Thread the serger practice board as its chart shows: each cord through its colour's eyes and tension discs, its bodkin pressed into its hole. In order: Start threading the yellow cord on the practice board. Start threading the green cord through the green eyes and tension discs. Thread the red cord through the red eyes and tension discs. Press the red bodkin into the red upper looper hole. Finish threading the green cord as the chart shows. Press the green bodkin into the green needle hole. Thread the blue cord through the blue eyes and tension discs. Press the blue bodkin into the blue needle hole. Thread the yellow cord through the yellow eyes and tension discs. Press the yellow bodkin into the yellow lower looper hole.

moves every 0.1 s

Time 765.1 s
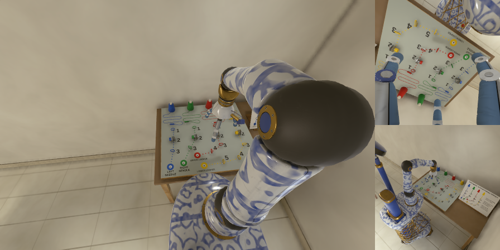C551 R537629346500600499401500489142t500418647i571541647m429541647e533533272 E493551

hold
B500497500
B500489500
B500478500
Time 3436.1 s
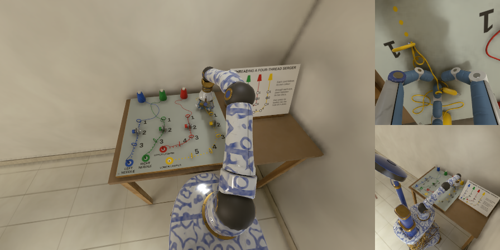C551 R529664412501600500421501562019t500483633i515508633m485509632e543576336 E494551

hold
hold
hold
R500494500
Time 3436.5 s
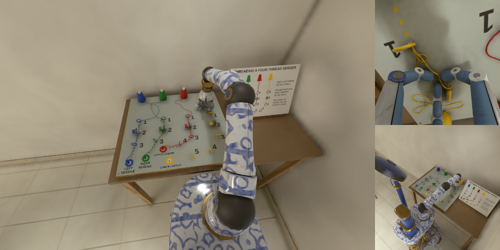C551 R529664412501600500421501562019t500483633i515508633m485509632e543576336 E494551

R499489502
R496491510
R492498518
R494507514
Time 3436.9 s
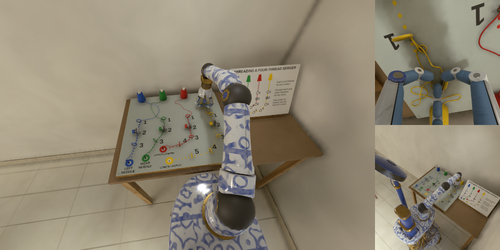C551 R528660417501600500421501562019t500483633i515508633m485509632e541580339 E494551

R498511504
R500507500
hold
hold
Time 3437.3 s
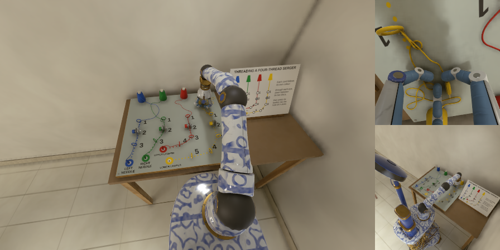C551 R527664418501600500421501562018t500483633i515508633m485509632e540583340 E494551

hold
hold
hold
hold
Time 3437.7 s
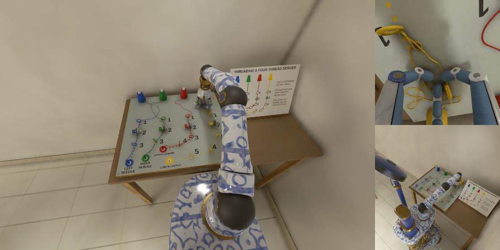C551 R527664418501600500421501562018t500483633i515508633m485509632e540583340 E494551

R500494500
R500489501
R496492508
R492498513
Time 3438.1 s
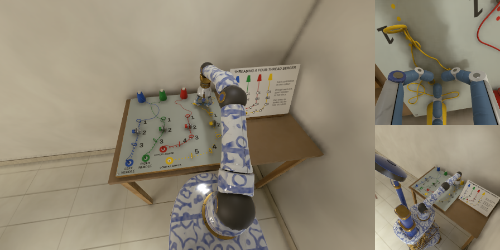C551 R526660419501600500421501562018t500483633i515508633m485509632e539584341 E494551

R493506510
R497510503
R500508500
hold
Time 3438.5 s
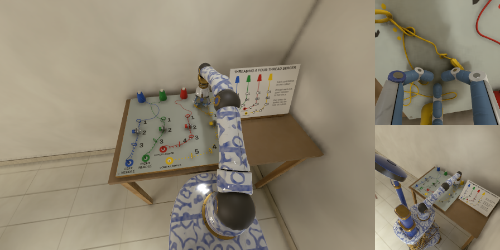C551 R525664422501600500421501562018t500483633i515508633m485509632e536589342 E494551

hold
hold
hold
R500494500
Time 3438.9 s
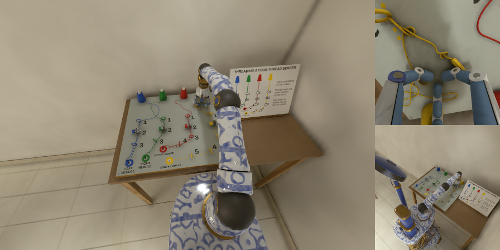C551 R525664422501600500421501562018t500483633i515508633m485509632e537589342 E494551

R498489499
R490491492
R484498486
R488505489
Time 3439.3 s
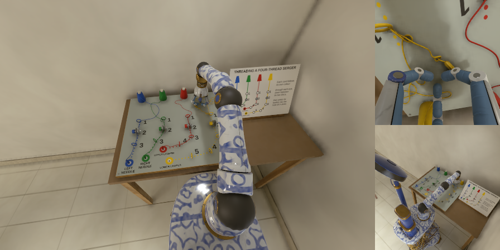C551 R521661419501600500421501562018t500483633i515508633m485509632e536583340 E494551

R495509496
R499508500
Ri502502502
hold
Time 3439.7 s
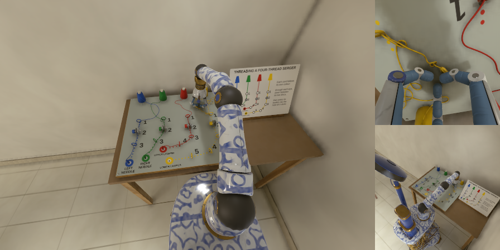C551 R520663418501600500421500562016t500483633i511506630m485509632e536583340 E494551

Ri505503504
R500503500500500500500
Ri506504505
Ri506504505
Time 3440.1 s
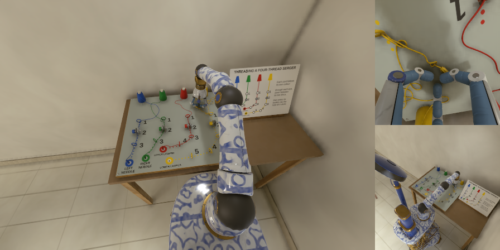C551 R520663418500600500422500562016t500483633i512507630m485509632e536583340 E494551

Ri507504506
Ri507504506
Ri507505507
Ri508505507
hold
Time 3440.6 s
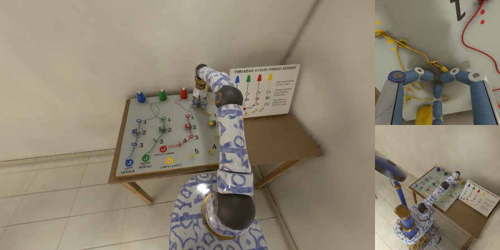C551 R520662418500600500422500562017t500483633i513507631m485509632e536583340 E494551

Ri508505507
R499504499i509506507
hold
R499504500i509506507
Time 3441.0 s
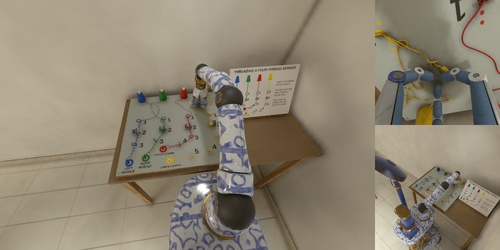C551 R520662418500600500422500562017t500483633i513508632m485509632e536582340 E494551

R499503500
Ri509506507
hold
hold
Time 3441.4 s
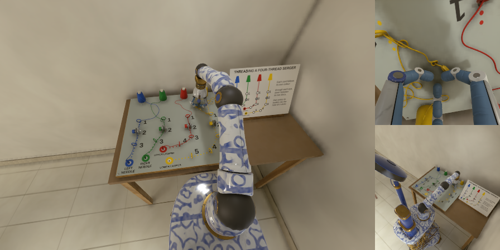C551 R520662418500600500422500562018t500483633i515508633m485509632e536582340 E494551

R499503500i508506506
hold
Ri508506505
hold
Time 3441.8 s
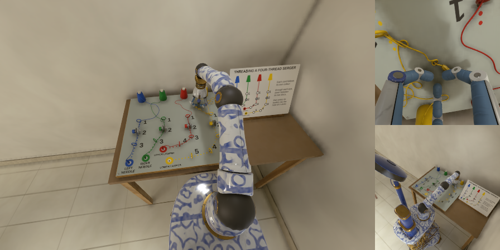C551 R520661418500600500421500562020t500483633i517509634m485509632e536582340 E494551

R500503500i505506504
hold
Ri503505503
R499503500
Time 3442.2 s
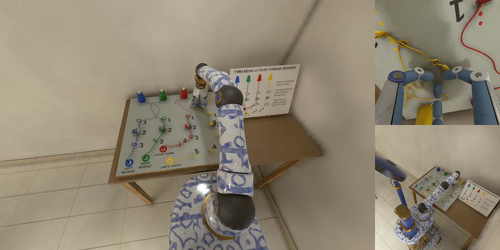C551 R520661418500600500421500562021t500483633i518510634m485509632e536582340 E494551

Ri502504503
R499502500i501504502
R500502500i501503502
hold
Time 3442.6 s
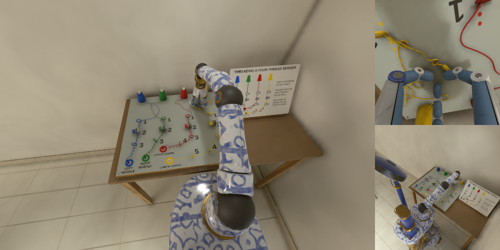C551 R520661418500600500421500562021t500483633i517511635m485509632e536582340 E494551

R500501500i500501501
hold
Ri499500500
R500500501i499500500
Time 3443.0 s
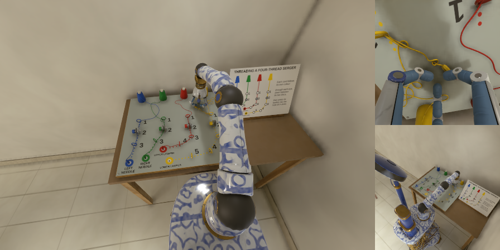C551 R520661418500600500421500562020t500483633i517511634m485509632e536582340 E494551

Ri499499500
R500500500i499499499
Ri499498499
R500499500i499498498
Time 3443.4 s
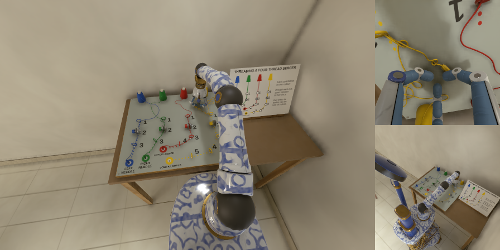C551 R520661418500600500421500562020t500483633i516510634m485509632e536582340 E494551

hold
R500499500
R500499500t500498500i501501500m499501500
R500496500
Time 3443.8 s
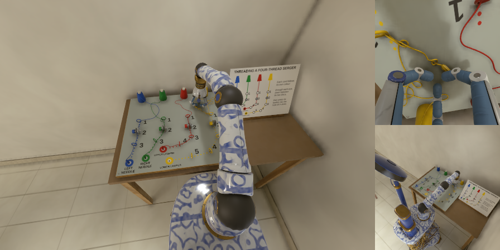C551 R520661418501600500421500562019t500482633i515509632m485509632e536582340 E494551

R500493500
R500492500i501500500
R500492500
R500492499
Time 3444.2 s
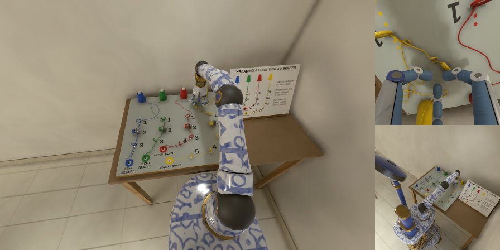C551 R520658418500600500421500562022t500481633i516509633m484509633e536581339 E494551

R500493499
R501496500
hold
hold
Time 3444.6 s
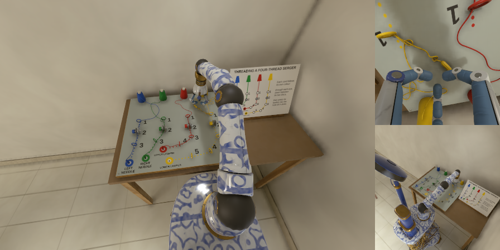C551 R520656418500600500421500562022t500481633i516509633m484509633e536580339 E494551

hold
R500499500
hold
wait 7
R499498499502506501500
